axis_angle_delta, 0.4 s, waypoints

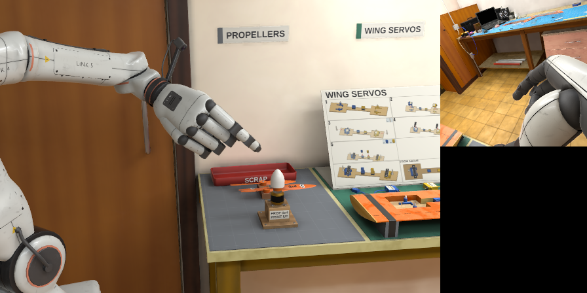R 504 49 245, 78 -10 -62, -7 -99 8, 59, tips 21 11 177, 22 121 178, 9 62 105, -14 57 94, -30 56 85. Camera 189 -828 517, 27 92 -29, 96 -30 -3

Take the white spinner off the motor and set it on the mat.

position: 3.7 7.6 -3.7; rotation: 0.17 0.51 0.84 20.1; gripper: 5.9; thumb: 0.0 0.0 0.0; index: 0.0 0.0 0.0; middle: 0.0 0.0 -0.1; ring: 0.0 0.0 0.0; little: 0.0 0.0 -0.1
